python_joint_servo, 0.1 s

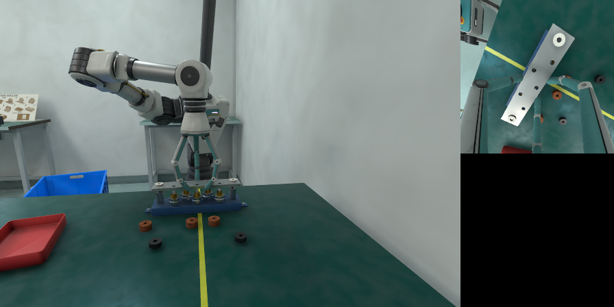R joints 143 42 -114 109 113 -82 74, 648 -185 78, 0 0 -100, 97 -24 0, 53, tips 0 -41 199, 24 15 199, -26 15 199. Torso joints 119. Base. Camera 1295 -349 329, -90 37 -24, 38 93 0
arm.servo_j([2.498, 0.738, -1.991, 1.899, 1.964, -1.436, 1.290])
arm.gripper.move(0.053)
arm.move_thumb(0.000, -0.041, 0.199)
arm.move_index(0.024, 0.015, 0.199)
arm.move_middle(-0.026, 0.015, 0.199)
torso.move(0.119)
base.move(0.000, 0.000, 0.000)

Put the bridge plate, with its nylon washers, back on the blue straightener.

arm.servo_j([2.482, 0.742, -1.998, 1.910, 1.947, -1.422, 1.296])
arm.gripper.move(0.038)
arm.move_thumb(0.000, -0.027, 0.197)
arm.move_index(0.022, 0.006, 0.197)
arm.move_middle(-0.026, 0.008, 0.198)
